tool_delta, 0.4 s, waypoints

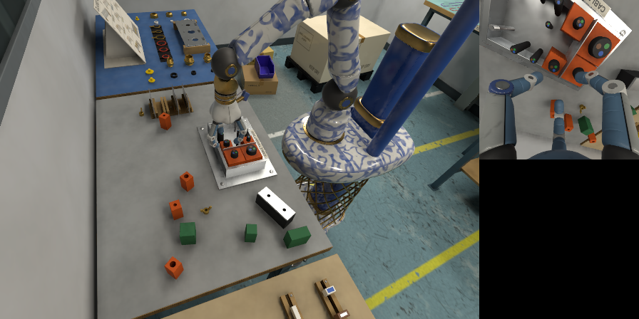R -8 584 576, 1 100 -3, 34 -3 -94, 58, tips 0 -37 146, 32 19 146, -32 19 146. Base. Camera 705, 5 77 64, 100 -7 0

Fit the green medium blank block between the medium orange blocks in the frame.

R414619505500499512505t500498500i502501500m498501500 B500500500
